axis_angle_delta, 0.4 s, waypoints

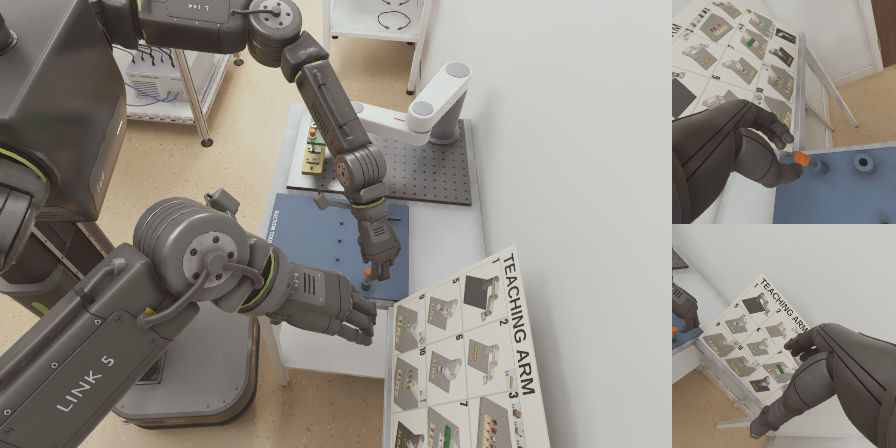R 442 -300 354, 1 0 -100, 100 0 1, 81, tips 13 -10 103, 18 89 104, 3 90 105, -11 90 102, -24 88 86. L 543 -97 96, 0 0 -100, -37 93 0, 24, tips 13 -21 105, 20 -58 106, 5 -58 105, -9 -34 55, -18 -33 49. Base. Camera 439 -487 807, 5 57 -82, 100 -5 2

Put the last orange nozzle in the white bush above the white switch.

right position: 0.0 0.0 0.0; thumb: 0.0 0.0 0.0
left position: -0.2 0.0 -1.7; rotation: 0.03 0.05 -1.00 1.5; thumb: 0.0 0.0 0.0; middle: 0.0 0.0 0.0; ring: 0.0 0.0 -0.1; little: 0.1 0.0 -0.1
base: 0.0 0.0 0.0
